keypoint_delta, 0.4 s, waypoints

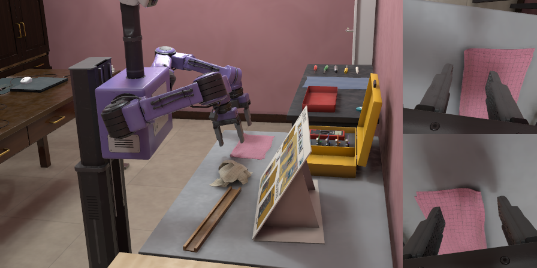R 85 691 1933, 21 98 -2, -94 21 27, 72. L 145 697 2161, 21 98 -7, 92 -22 -33, 45. Base. Camera 756, -1 32 95, 100 4 0

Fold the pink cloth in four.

R511442333499509559460482572 L530479495463508474494497525 B500500500
